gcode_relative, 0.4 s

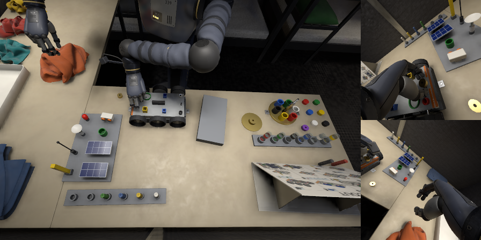R 481 -291 243, 0 0 -100, 91 42 0, 25, tips 15 27 124, 24 67 125, 6 67 125, -10 40 66, -21 39 59. L 476 31 81, 0 0 -100, -82 -57 0, 32, tips 15 -23 125, 23 -70 125, 6 -70 125, -10 -41 64, -22 -39 58. Base. Camera 806 360 744, -44 -14 -89, -41 91 6

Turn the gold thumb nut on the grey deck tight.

T1 G91 G1 X0.0 Y0.0 Z0.0 A0.0 B0.0 C0.0 S25.0
T2 G91 G1 X-0.6 Y0.2 Z0.3 A-0.1 B-0.2 C33.1 S22.4
T2 M100 (thumb) -0.1 -4.4 -0.2
T2 M100 (index) 0.0 3.5 0.3
T2 M100 (middle) 0.0 2.9 0.1
